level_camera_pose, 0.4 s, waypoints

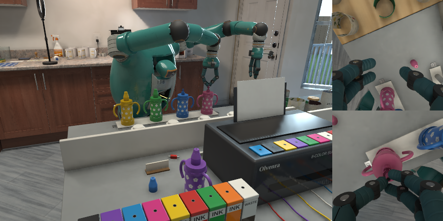R 241 307 1276, -5 100 -3, -100 -5 0, 0, tips 0 -8 145, 12 9 146, -12 2 144. L 483 254 1256, 0 100 0, -10 0 -100, 35, tips 0 27 145, 12 -26 147, -12 -26 147. Base. Camera 491, 0 35 94, 100 0 0
R560577569495600497400495500000t500500500i500500500m500500500 L621563564500600500490500400035t500500500i500500500m500500500 B500500500

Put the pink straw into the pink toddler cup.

R560580569495600496400495500000t500505498i500493497m500499499 L621563564500600500491500400035t500499500i500499500
